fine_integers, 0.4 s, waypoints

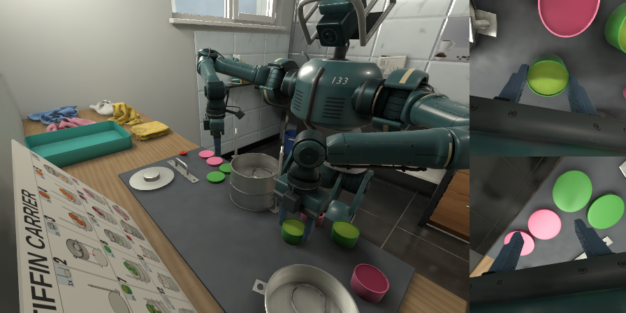R 369 -227 76, 0 0 -100, 56 83 0, 77. L 450 177 41, 0 0 -100, -1 100 0, 56. Base. Camera 815 368 433, -59 -66 -47, -75 66 1
36902,-22731,7612,-9249,-29987,-48,7718,45004,17703,4077,-179,31397,-39,5620,0,0,0

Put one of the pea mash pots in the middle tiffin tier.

36905,-22734,7604,-9249,-29986,-48,7718,45003,17705,6276,-178,31394,-40,4576,-10,15,-1
